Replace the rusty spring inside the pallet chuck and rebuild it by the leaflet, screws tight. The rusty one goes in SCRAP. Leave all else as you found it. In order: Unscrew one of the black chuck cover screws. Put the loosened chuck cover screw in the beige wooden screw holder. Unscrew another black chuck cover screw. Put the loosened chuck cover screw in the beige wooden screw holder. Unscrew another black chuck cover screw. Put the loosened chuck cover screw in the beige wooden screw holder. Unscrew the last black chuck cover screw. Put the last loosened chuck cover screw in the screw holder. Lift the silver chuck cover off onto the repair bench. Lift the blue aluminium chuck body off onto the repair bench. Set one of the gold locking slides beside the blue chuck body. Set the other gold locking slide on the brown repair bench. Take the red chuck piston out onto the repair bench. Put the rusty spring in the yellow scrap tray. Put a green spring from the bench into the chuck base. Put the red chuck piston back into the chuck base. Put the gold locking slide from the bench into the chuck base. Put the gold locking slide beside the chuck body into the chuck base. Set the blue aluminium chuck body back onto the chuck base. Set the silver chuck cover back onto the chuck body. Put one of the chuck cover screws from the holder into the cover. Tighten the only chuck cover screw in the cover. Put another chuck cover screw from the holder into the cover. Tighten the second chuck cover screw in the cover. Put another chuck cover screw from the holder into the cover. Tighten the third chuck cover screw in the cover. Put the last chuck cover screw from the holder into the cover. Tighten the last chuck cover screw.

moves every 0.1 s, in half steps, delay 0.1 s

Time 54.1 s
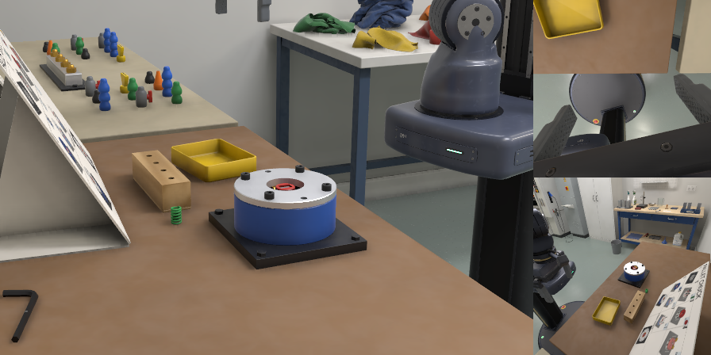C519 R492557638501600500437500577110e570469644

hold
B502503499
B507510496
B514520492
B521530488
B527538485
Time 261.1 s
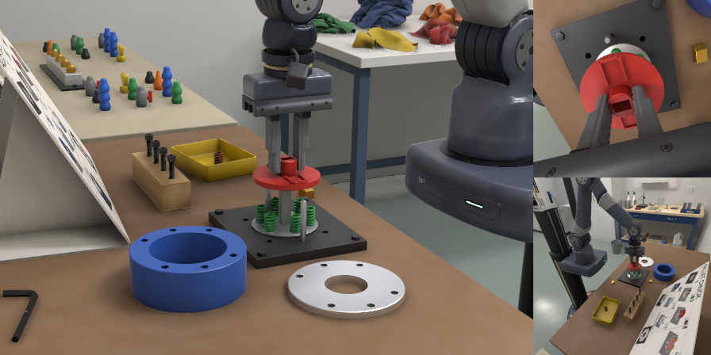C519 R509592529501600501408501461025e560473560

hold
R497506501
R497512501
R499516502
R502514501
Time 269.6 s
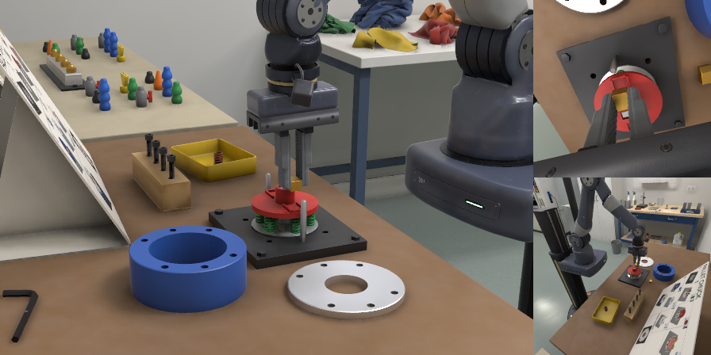C519 R511596522503600503408504461015e557476555

R501524504
R499516504
R499508502
R501502503
R503500503
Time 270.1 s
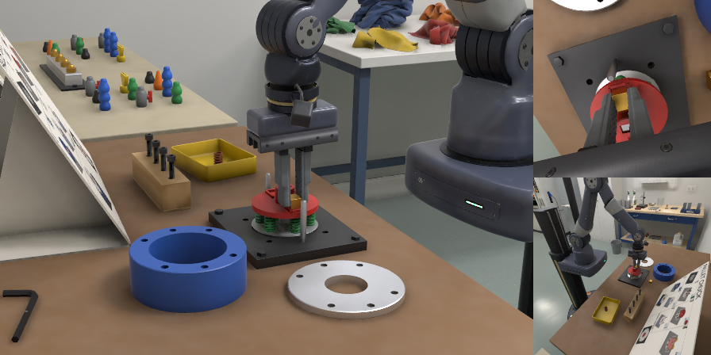C519 R511601522503600503408504461015e554478552

R503500503
R504500501
R502502501
R500502500
hold
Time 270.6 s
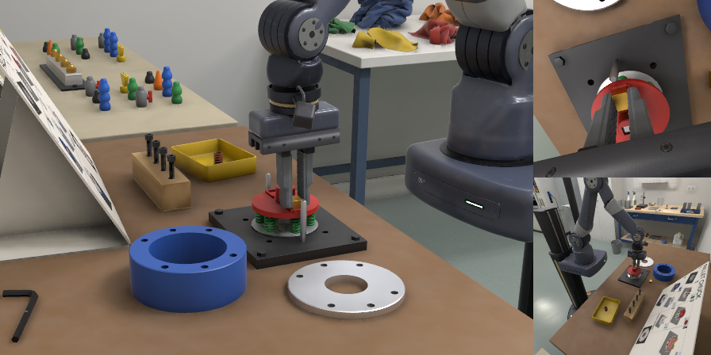C519 R512602523503600503408504461015e554478552

hold
R500502500500500500510
R500502500500500500509
hold
hold
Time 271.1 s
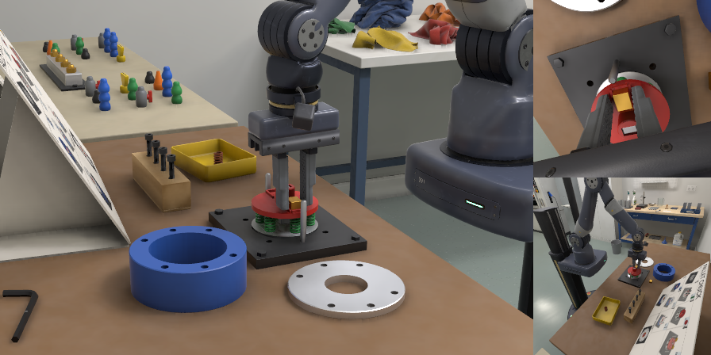C519 R512602522503600503408504461024e554478552

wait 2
R501482503
R497462501
R477456498499500502500
R456462497
R434478494
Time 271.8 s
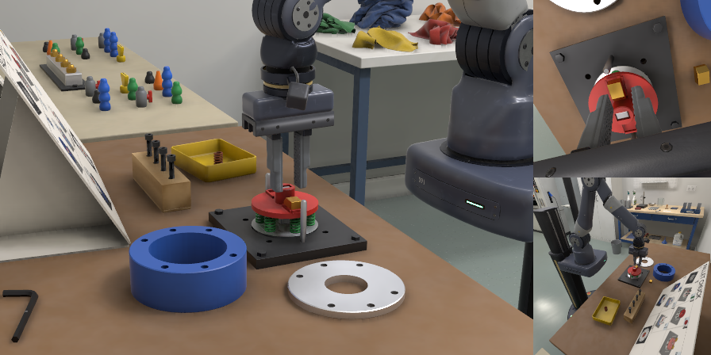C519 R508595522502600502408503461024e557476554

R419490490499500502503
R412500490
R414502491
R429516492
R445534493497502501500
